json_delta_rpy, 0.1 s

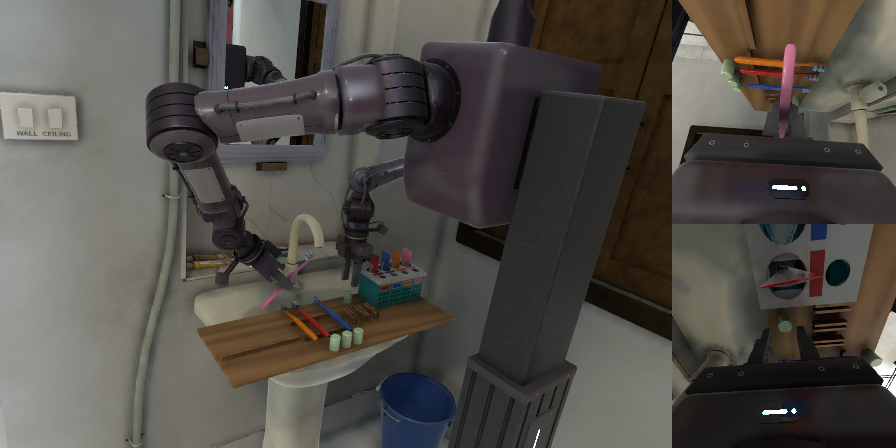R 450 -66 81, 0 0 -100, -100 3 0, 36. L 404 174 137, -2 -71 -71, 100 -3 0, 11. Base. Camera -432 693 623, 75 -58 -31, -58 -81 11

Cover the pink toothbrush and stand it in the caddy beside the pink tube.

{"right": {"position": {"x": 0.0, "y": 0.1, "z": -6.0}}, "left": {"grip": 0.00}}
